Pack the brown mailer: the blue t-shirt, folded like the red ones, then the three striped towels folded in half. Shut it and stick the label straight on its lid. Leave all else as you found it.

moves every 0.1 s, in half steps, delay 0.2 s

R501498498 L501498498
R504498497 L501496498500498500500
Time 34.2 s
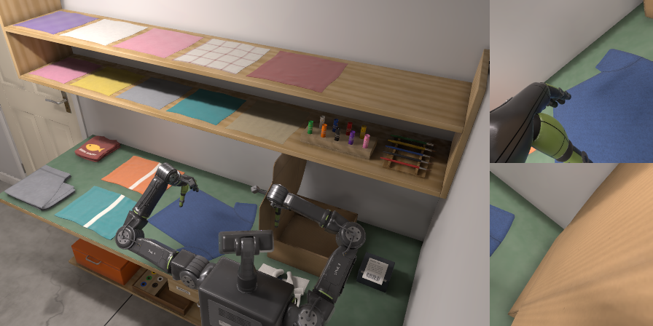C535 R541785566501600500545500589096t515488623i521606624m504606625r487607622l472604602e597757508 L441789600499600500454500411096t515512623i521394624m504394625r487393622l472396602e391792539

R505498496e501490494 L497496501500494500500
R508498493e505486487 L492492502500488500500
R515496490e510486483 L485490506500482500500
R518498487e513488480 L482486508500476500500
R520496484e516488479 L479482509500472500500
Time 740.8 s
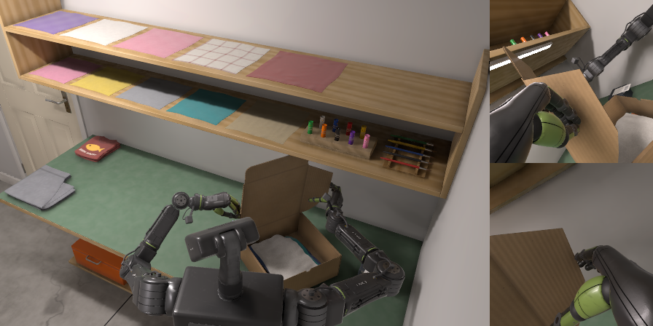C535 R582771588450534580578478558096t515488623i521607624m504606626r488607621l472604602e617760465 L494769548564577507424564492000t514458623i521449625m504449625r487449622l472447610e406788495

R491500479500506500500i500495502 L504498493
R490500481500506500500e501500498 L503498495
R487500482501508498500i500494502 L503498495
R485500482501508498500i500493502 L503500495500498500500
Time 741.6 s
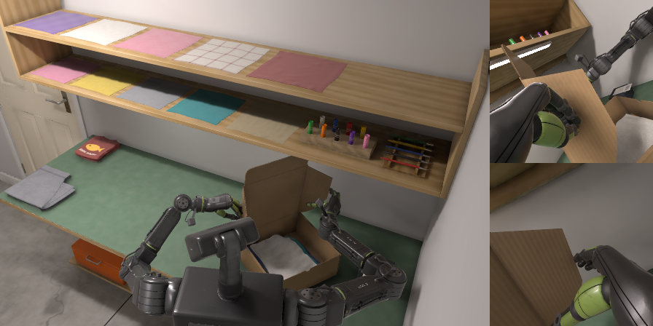C535 R579773581461535585584477548096t515488623i521606624m504606626r488607621l472604602e618761463 L496769546564577509424564490000t514458623i521449625m504450624r487449622l472447610e406788494

R490498490503506499500i500491502 L503498495
R490498492i501492502
Ri501493502
Ri501492502 L499498497
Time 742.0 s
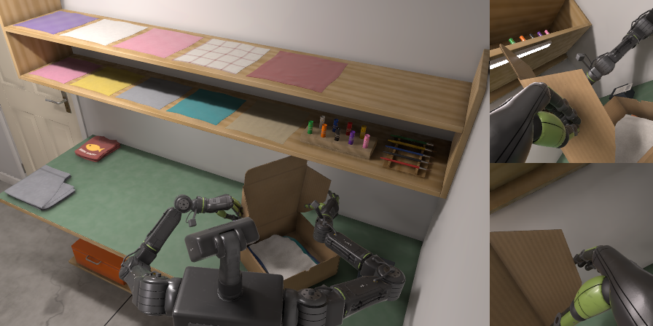C535 R578773579465534587586476544096t515487623i520601625m504606626r488607621l472604602e617762463 L497769546563577509424564489000t514458623i521449625m504450624r487449622l472447610e406788494

hold
hold
Ri500493502
Ri500493502
hold
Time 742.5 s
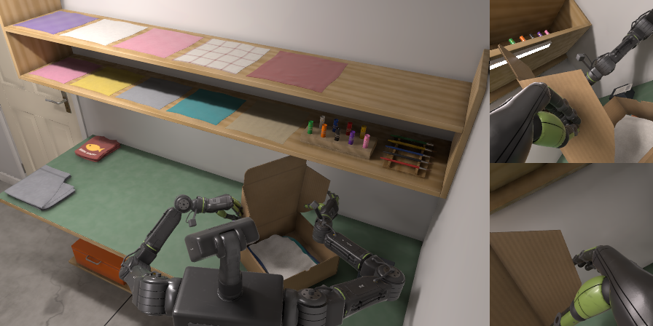C535 R578773579465534587586476544096t515488623i521599626m504606626r488607621l472604602e617762463 L497769545563577509424564489000t514458623i521449625m504450624r487449622l472447610e406789494

Ri500493501
Ri500494501
Ri500496501
hold
Ri500496501
Ri500496501
hold
Ri500497500
hold
Ri500497500
Ri500496501
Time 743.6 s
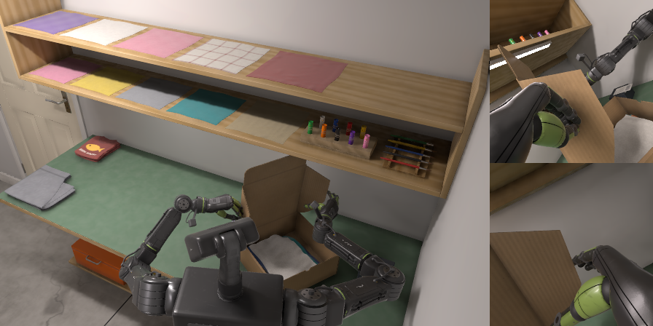C535 R578773579465534587586476544096t515488623i521600625m504606626r488607621l472604602e617762463 L497769545563577509424564489000t514458623i521449625m504450624r487449622l472447610e406789494

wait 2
Ri500494502
hold
Ri500494501 Li500502499
hold
Ri500495501
hold
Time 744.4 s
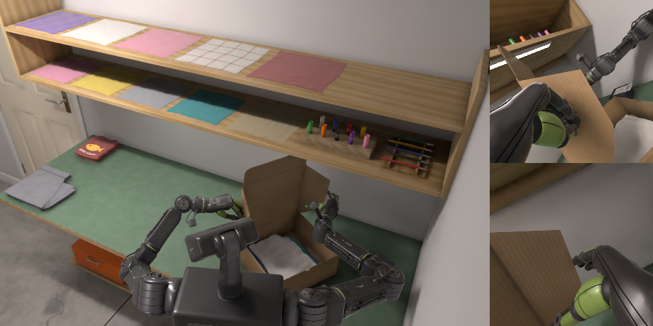C535 R578773579465534587586476544096t515488623i521599626m504606626r488607621l472604602e617762463 L497769545563577509424564489000t514458623i521449625m504450624r487449622l472447610e406789494

Ri500495501
Ri500495501
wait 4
Ri501495501
hold
hold
Ri500494501
hold
hold
Ri500494502
Ri500493502
Ri500494501
Ri500495501
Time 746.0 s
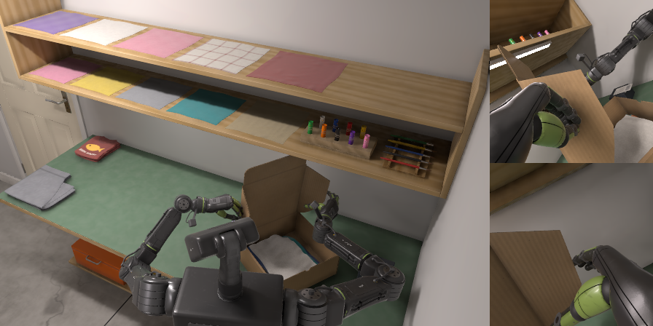C535 R578773579465534587586476544096t515488623i521598626m504606626r488607621l472604602e617762463 L497769545563577509424564489000t514458623i521449625m504450624r487449622l472447610e406788494

Ri500497500 Li499503499
R495498497498498499500i500498500
R494498494499494502500 L500498496500498500500
R494498494499492502500i500496501 L503498495500496500500
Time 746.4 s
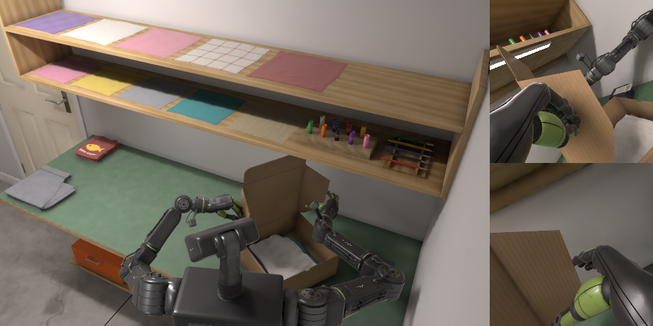C535 R578773579464534587586476545096t515488623i521598626m504606626r488607621l472604602e617762463 L497769545563577509424564489000t514458623i521449625m504450624r487449622l472447610e406789494

R494498494499490502500i500494502 L503500495500494500500
R490496492501490503500 L503500495500494500500
R489498491500490504500i500494501 L503498495500494500500
R488498493498488503500 L502498497500494500500
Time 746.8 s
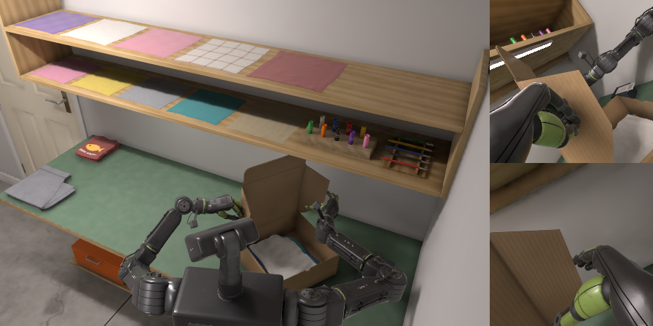C535 R577772578459533585584478550096t515488623i521600626m504606626r488607621l472604602e619762461 L497769545563577512425564486000t514458623i521449625m504450624r487449622l472447610e405789493

R487498495498488503500i500495501 L500498496500494500500
R487498495501488503500e505492496 L500498496500494500500
R485500494500490504500i500494502 L502498497500494500500
R485498494498492503500 L502500497500494500500
